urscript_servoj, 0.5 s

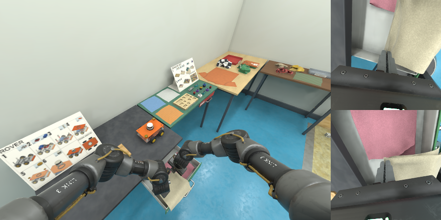R joints 57 12 -115 67 -36 -20 9, 489 -95 780, 16 15 -98, -72 -66 -22, 2. L joints 55 -7 -124 70 -52 -38 121, 395 7 780, 25 5 -97, -72 -66 -22, 2. Torso joints 937. Base. Head -5 42. Camera 134 -7 1639, 74 -6 -67, -9 -100 0
servoj([1.0025, 0.2025, -2.0018, 1.1680, -0.6293, -0.3534, 0.1546]) # right
rq_move(251) # right
servoj([0.9642, -0.1237, -2.1557, 1.2208, -0.9079, -0.6682, 2.1134]) # left
rq_move(250) # left
set_torso([0.937])
set_base([0.000, 0.000, 0.0000])
set_head([-0.0873, 0.7337])

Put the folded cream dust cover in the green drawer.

servoj([0.9349, 0.1509, -2.0258, 1.0052, -0.4739, -0.3024, 0.0610]) # right
rq_move(255) # right
servoj([0.8795, -0.1277, -2.1333, 1.0584, -0.8414, -0.7264, 1.9568]) # left
rq_move(255) # left
set_base([0.000, 0.000, -0.0002])
